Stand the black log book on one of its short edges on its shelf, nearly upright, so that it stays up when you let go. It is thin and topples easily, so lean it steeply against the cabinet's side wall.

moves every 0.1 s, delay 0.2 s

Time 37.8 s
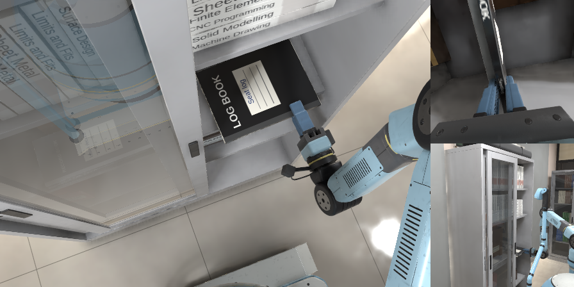C577 R547768340461500592500400500012e588659299

hold
R499499500499500501500
R499497500498500504500
R499494500497500508500
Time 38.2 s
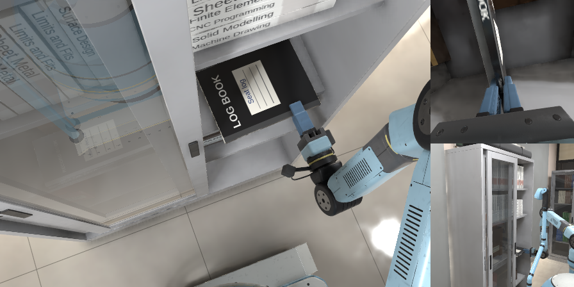C577 R547768340461500592500400500012e588659299

R500490500495500512500
R500488500494500514500
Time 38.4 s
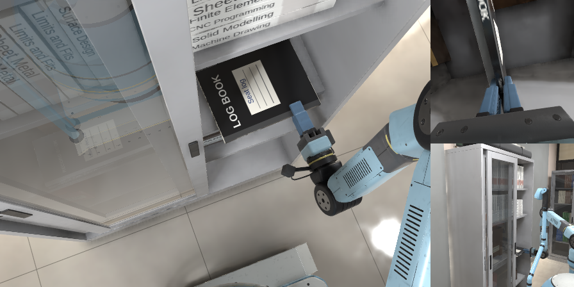C577 R547767340461500592503400501012e590658298

R500487500494500516500e515492493
R500487500494500518500e515495494
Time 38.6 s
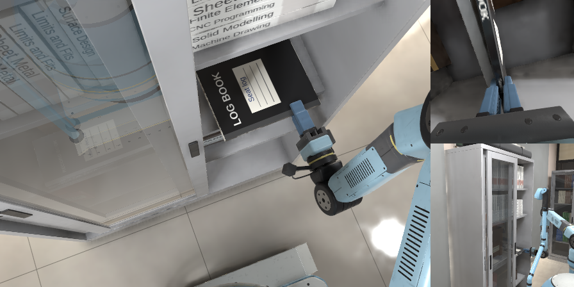C577 R547766340461501592512401506012e593656297

R500487500494500519500e517496493
R501488501494500519500
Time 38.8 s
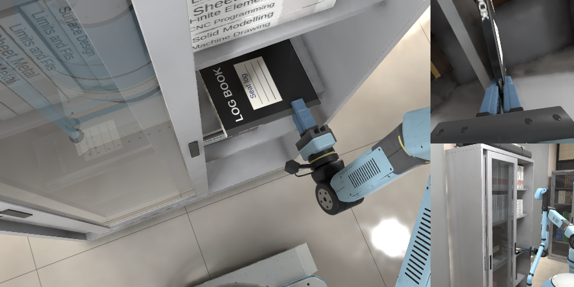C577 R547763340461501592523403511012e596654295

R501489502495500519500
R502490502495500518500
